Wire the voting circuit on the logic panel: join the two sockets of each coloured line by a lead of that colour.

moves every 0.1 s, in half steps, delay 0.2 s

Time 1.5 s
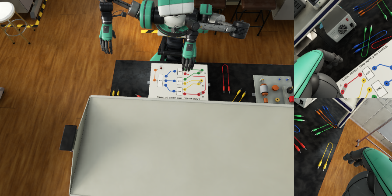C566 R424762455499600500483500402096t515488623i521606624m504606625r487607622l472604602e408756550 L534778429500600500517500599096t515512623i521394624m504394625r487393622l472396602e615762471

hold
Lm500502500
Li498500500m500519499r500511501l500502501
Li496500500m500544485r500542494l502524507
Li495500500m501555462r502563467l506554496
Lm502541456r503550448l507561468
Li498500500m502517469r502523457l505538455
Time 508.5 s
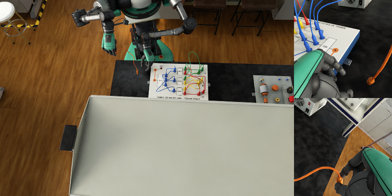C566 R427761438501600500491500400002t515534623i516555625m507545563r490543556l478542551e369755505 L467833455460585465435501576019t515476624i515429625m507457574r490460566l479461559e548805520

hold
hold
hold
hold
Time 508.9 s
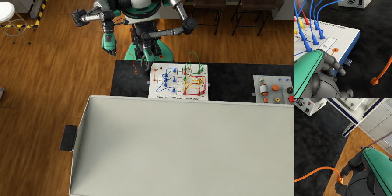C566 R427761438501600500491500400002t515534623i516555625m507545563r490543556l478542551e369755505 L467833455460585465435501576019t515476624i515429625m507457574r490460566l479461559e548805520

hold
hold
hold
R500504500 L493506499496500499500
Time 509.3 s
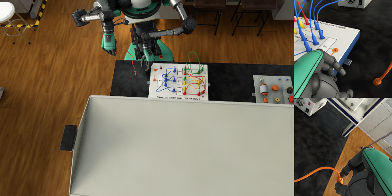C566 R427761438501600500491500400002t515534623i516555625m507545563r490543556l478542551e369755505 L467833455460585465435501576019t515476624i515429625m507457574r490460566l479461559e548805520

R500510500 L486512499490500500500
R499516502 L474522497482500501500
R499520502 L468526498477500500500e481514498
R500518500 L470526499478500498500e480512497
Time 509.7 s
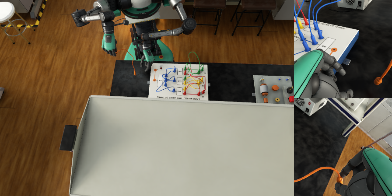C566 R427762438501600500491500400002t515534623i516555625m507545563r490543556l478542551e369755505 L465834454460584462435503576019t515476624i515429625m507457574r490460566l479461559e547806520

R500512500 L479516501483500499500
R502506501 L489510501
L497502500
hold
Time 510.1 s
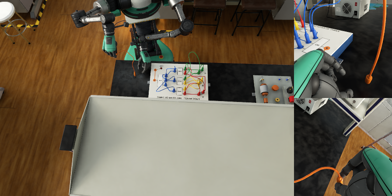C566 R427766438501600500491501400002t515534623i516555625m507545563r490543556l478542551e367757505 L459839454461577450435515575019t515476624i515429625m507457574r490460566l479461559e543809519

hold
R499500502
L497500500
L487500494494502501500
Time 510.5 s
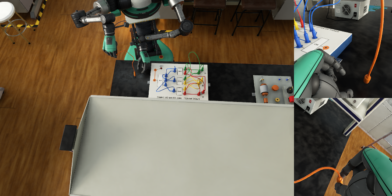C566 R427766438501600500491500400002t515534623i516555625m507545563r490543556l478542551e367757505 L459839454461577450435515574019t515476624i515429625m507457574r490460566l479461559e543809519

L475498490490502500500
L464498484490500500500
L460496479493500499500
L465494477496500499500e463494486
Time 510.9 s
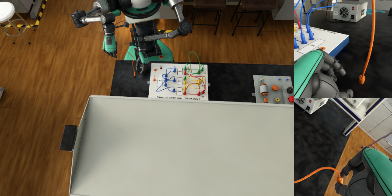C566 R427766438501600500491500400002t515534623i516555625m507545563r490543556l478542551e367757505 L456839452460575447436519574019t515476624i515429625m507457574r490460566l479461559e540810519

L474494482e471490488
L487496490
hold
L500498500
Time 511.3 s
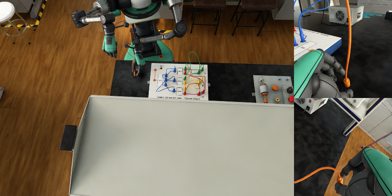C566 R427766438501600500491500400002t515534623i516555625m507545563r490543556l478542551e367757505 L449838448461574445436521574019t515476624i515429625m507457574r490460566l479461559e533809516

hold
Lt500498500i499502500
Lt500496500i499504500
Li500504500
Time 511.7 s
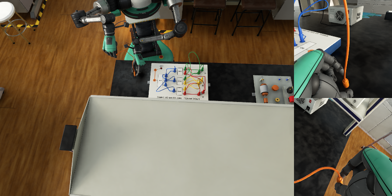C566 R427766438501600500491500400002t515534623i516555625m507545563r490543556l478542551e367757505 L449838447461573445435521574019t515476624i515429625m507457574r490460566l479461559e532809516

Lt500497500i500505500
L500500500t500497500i500505500
hold
Lt500497500i501505500
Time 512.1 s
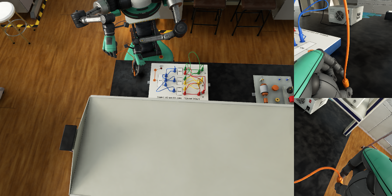C566 R427766438501600500491500400002t515534623i516555625m507545563r490543556l478542551e367757505 L449838447461573445435521574012t515472624i515434626m507457574r490460566l479461559e532809516

Li501505500
Lt500497500i501505500
Li500505500
Lt500497500i500505500
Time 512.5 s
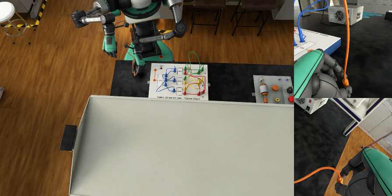C566 R427766438501600500491500400002t515534623i516555625m507545563r490543556l478542551e367757505 L449838447461573445435521574006t515469624i516439626m507457574r490460566l479461559e532809516

Lt500497500
Lt500496499i501505498
Lt501490497i502511496m500500497r500500498l500500498
Lt502484494i503517493r500500497
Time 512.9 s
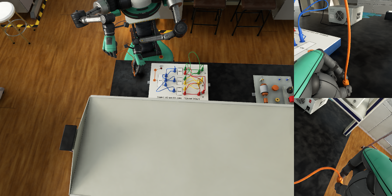C566 R427766438501600500491500400002t515534623i516555625m507545563r490543556l478542551e367757505 L449838447461573445435521574003t515468624i516443626m506457574r490460566l479461559e532809516

Lm500500497l501500497
Lt501484494i503517493m500500497r500500497
Lt501484495m500500497r500500497l501499498
Lm500500497r500500497l500500498
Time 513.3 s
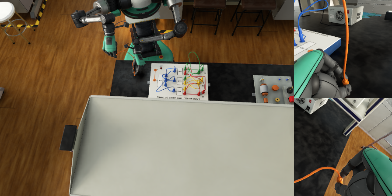C566 R427766438501600500491500400002t515534623i516555625m507545563r490543556l478542551e367757505 L449838447461573445435521574001t515466623i516444625m507457571r490460563l479461557e532809516

hold
Lm500500497r500500497l500500498
hold
Lm500500497r500499498l500499498
hold
